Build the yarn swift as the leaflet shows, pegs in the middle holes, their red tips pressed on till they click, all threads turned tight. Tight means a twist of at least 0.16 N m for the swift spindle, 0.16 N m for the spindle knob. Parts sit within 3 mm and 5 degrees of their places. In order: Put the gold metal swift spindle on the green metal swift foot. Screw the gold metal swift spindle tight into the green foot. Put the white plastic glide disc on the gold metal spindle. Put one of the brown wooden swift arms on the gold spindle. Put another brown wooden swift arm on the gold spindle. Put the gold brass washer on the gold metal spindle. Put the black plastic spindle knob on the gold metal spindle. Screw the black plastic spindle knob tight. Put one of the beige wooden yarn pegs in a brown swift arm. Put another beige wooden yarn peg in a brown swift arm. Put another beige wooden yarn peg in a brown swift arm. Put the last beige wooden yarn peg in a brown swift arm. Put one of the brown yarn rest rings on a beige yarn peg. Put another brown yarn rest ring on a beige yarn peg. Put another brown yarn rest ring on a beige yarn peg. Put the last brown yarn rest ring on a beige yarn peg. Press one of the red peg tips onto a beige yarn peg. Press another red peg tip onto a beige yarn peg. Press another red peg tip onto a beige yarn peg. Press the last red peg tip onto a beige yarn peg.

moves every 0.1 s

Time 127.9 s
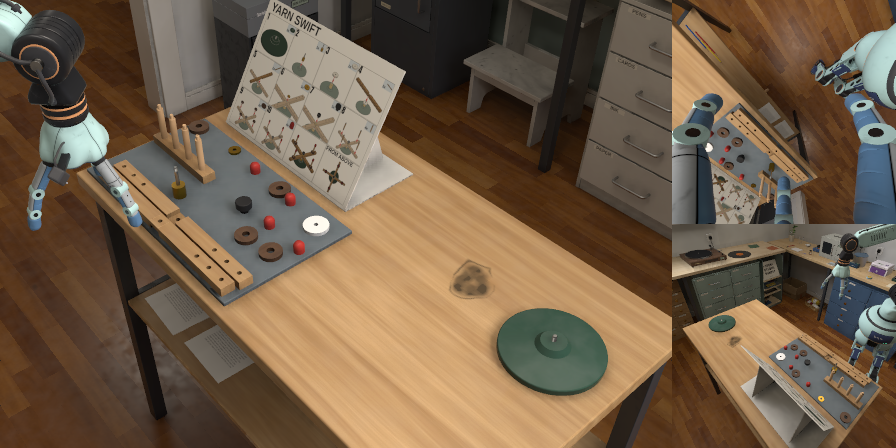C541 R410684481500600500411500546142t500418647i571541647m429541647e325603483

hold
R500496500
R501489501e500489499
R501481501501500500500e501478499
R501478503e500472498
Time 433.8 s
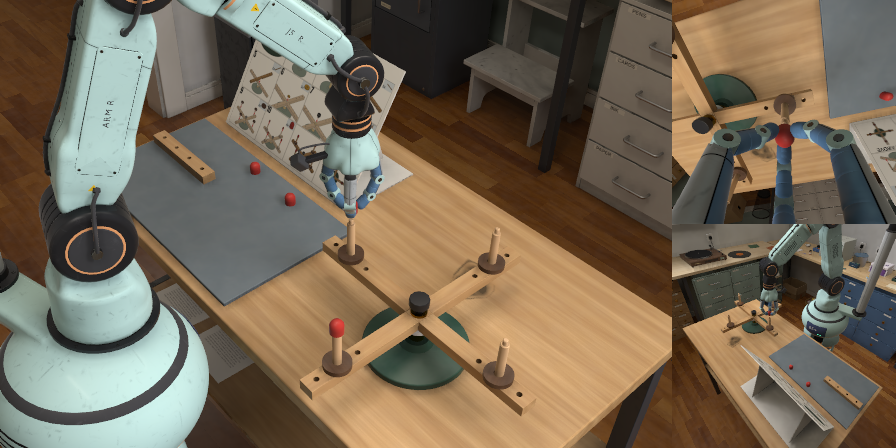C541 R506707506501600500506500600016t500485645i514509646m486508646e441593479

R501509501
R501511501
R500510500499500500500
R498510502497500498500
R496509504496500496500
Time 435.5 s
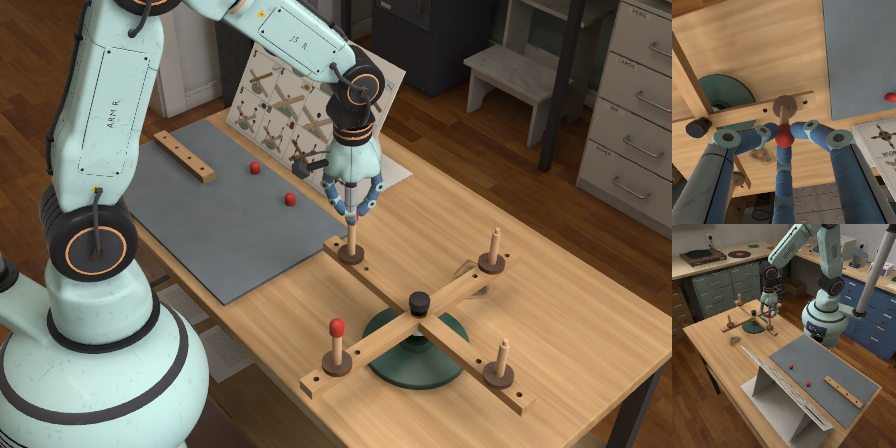C541 R506710506500600500506500600016t500485645i514509646m486508646e443594480

R500495500
hold
hold
R500500500
hold
R500497500
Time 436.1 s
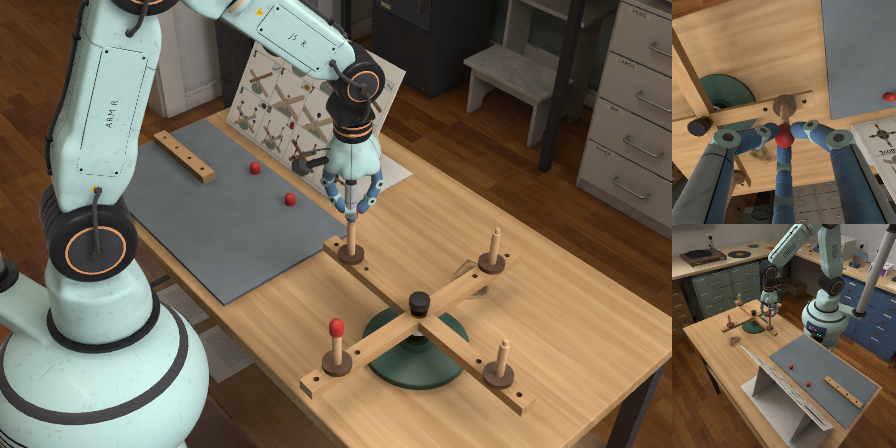C541 R506709506500600500506500600016t500485645i514509646m486508646e443594479

R500495500
R500495500
R500496500
R500497500
hold
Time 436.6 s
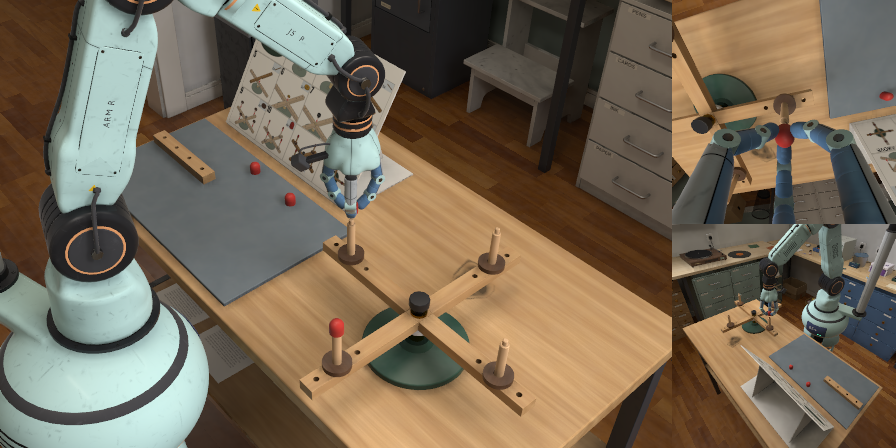C541 R506707506500600500506500600016t500485645i514509646m486508646e441593479

Rm520491488
hold
hold
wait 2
R500504500
R500508500
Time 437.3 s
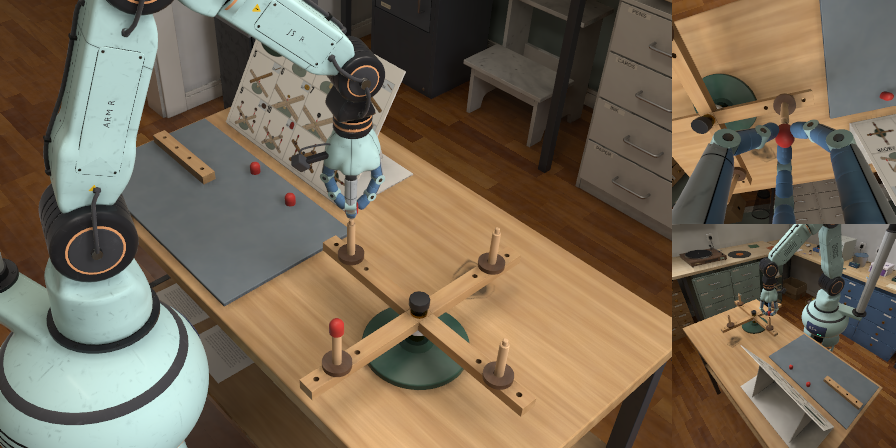C541 R506707506500600500506500600016t500485645i514509646m486509646e442593479

R501510500
R500510500499500499500
R498510502497500498500
R496509504496500497500
R497506504497500497500
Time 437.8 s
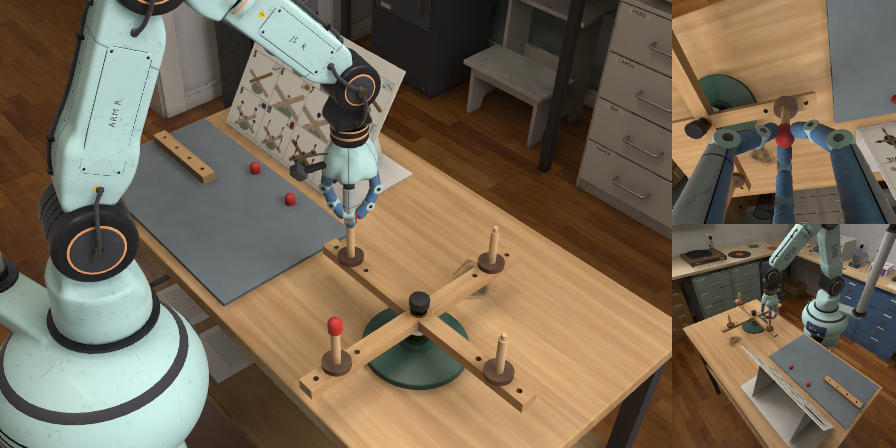C541 R506713507503600496506504600016t500485645i514509646m486509646e444594481

R499503501
R500501500
hold
hold
hold
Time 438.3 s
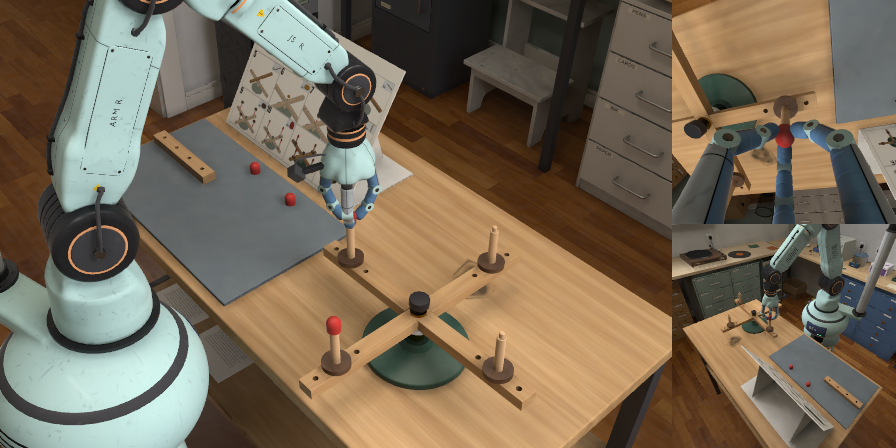C541 R506713507504600495506505600016t500485645i514509646m486509646e444594481

hold
hold
R500505500t501521488i471485479m528485480
R500509500t501526484i466481472m534482473
R500510500i465481471m534482472
R500510500t501526484
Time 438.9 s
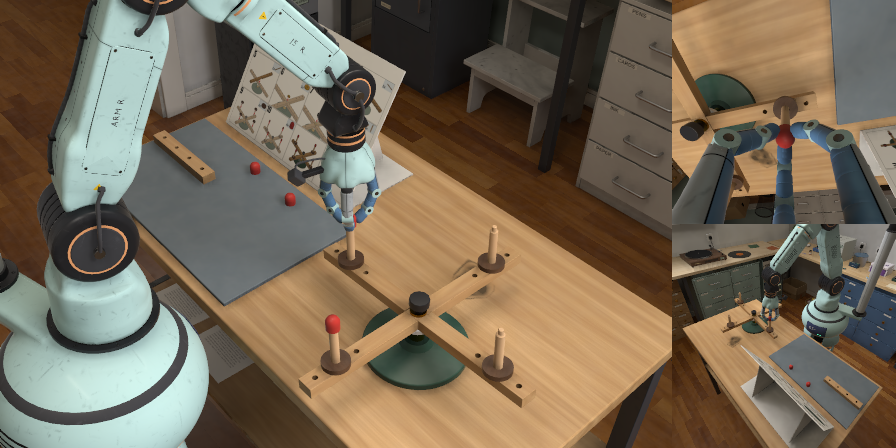C541 R506716507504600495506504600015t500486645i514509645m487509645e445595482

R500510499t501525484
R500510499t501525484
hold
R500506500
hold
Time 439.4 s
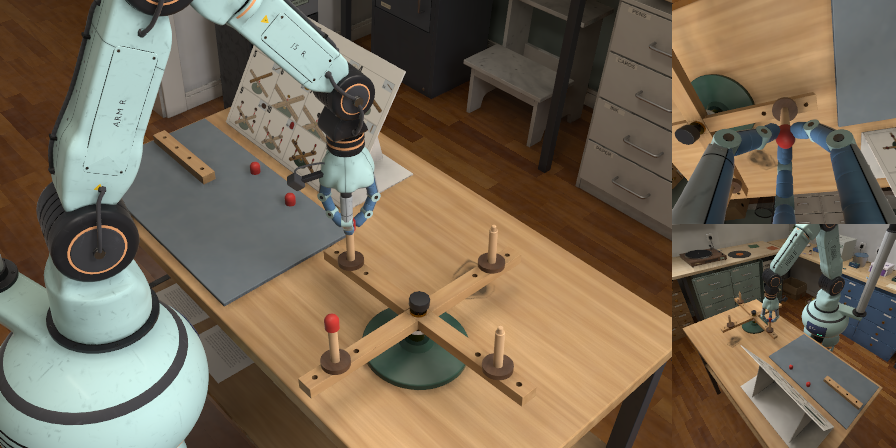C541 R505718507505600495506504600014t500486645i514509645m487509645e446595483

R501506499
hold
hold
R500501499t501519489i472485480m526485481
R501496499t500507497i489494495m510494495
R502493498501500502500t500499500i501500500m499500500
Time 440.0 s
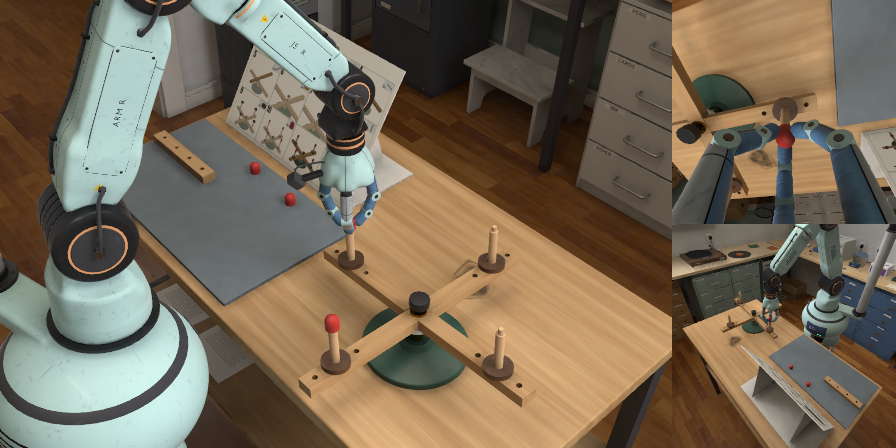C541 R506716507504600495506504600015t500486645i514509646m486509645e445595482

R503492497503500503500t500497500i502501500m498502500
R502494497503500502500t500496500i504502500m497502500
R501496499t500493500i505503500m494503500
R500498500t500493501i505503501
R500500500500500501500m496501501
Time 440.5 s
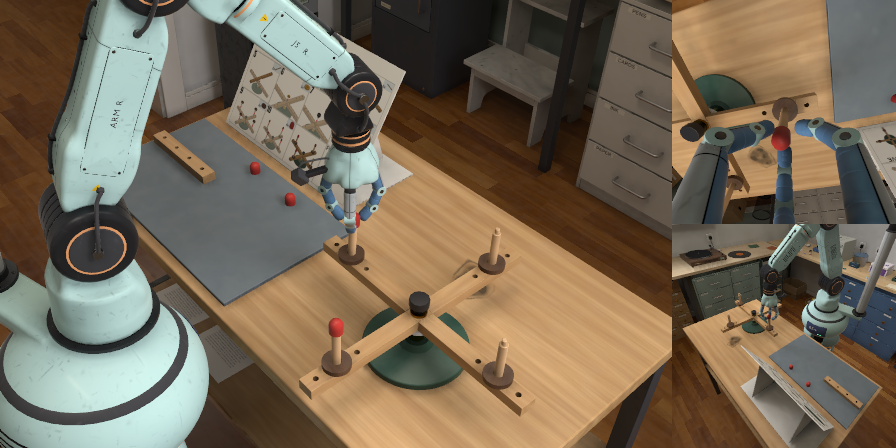C541 R506714506502600499506501600030t500478646i520512646m480512646e445595481

hold
hold
hold
hold
hold
